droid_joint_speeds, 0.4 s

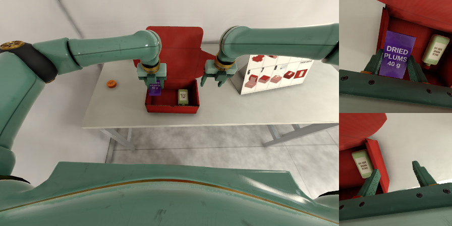R joints 104 37 -109 99 110 -83 86, 523 -180 132, 13 0 -99, 0 -100 0, 72. L joints 89 25 -90 96 107 -102 105, 507 85 123, 12 0 -99, 3 -100 0, 53. Torso joints 318. Base. Camera 139 2 535, 48 2 -88, 4 -100 0

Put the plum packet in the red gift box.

[0.00, 0.00, 0.00, 0.00, 0.00, 0.00, 0.00, 0.34, 0.00, -0.13, -0.02, -0.10, -0.01, 0.00, 0.00, 0.61, 0.000, 0.000, 0.000, 0.000]
